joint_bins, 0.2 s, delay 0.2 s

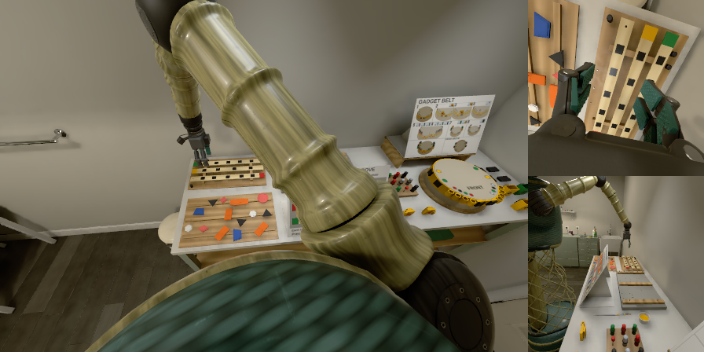R joints 122 -14 -1 84 14 -38 114, 840 -77 172, 0 0 -100, 92 -40 -1, 70. Torso joints 824. Base. Head -27 50. Camera 118 -35 818, 58 -29 -76, -45 -89 0

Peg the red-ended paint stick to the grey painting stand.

114 128 126 123 129 136 127 99 128 128 128 128 128 128
